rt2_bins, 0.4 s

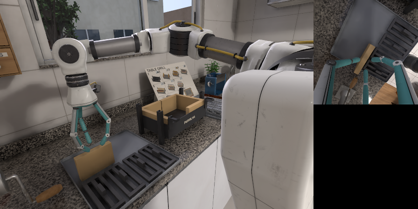R 480 188 120, 0 0 -100, -99 -15 0, 42, tips 0 -28 199, 23 14 199, -24 14 199. Base. Camera -32 274 421, 77 -54 -35, -59 -80 -7

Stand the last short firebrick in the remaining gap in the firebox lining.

0 128 128 118 128 128 128 193 128 128 128 128 128 128 128 128 128 128 128 128
